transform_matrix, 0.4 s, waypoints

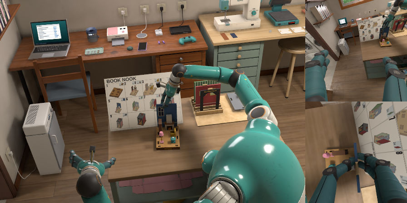R 573 -285 1039, 34 14 -93, 50 -86 5, 0, tips 0 -8 145, 12 8 147, -12 9 146. L 464 361 1271, 62 -66 -43, -78 -56 -26, 126, tips 0 75 145, 12 -74 147, -12 -74 147. Base. Camera -247 941 2152, 47 -65 -59, -83 -55 -7
right matrix: 0.796 0.503 0.336 0.573 0.485 -0.863 0.142 -0.285 0.361 0.049 -0.931 1.039; gripper: 0.000; thumb: 0.000 -0.008 0.145; index: 0.012 0.008 0.147; middle: -0.012 0.009 0.146
left matrix: 0.066 -0.783 0.619 0.464 -0.496 -0.564 -0.660 0.361 0.866 -0.263 -0.426 1.271; gripper: 0.126; thumb: 0.000 0.075 0.145; index: 0.012 -0.074 0.147; middle: -0.012 -0.074 0.147
base: 0.000 0.000 0.000

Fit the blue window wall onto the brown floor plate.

right matrix: 0.796 0.504 0.336 0.573 0.486 -0.862 0.142 -0.285 0.361 0.050 -0.931 1.033; thumb: 0.000 0.003 0.140; index: 0.012 -0.002 0.142; middle: -0.012 -0.001 0.142
left matrix: 0.064 -0.785 0.616 0.463 -0.496 -0.561 -0.663 0.359 0.866 -0.263 -0.425 1.270
base: 0.000 0.000 0.001
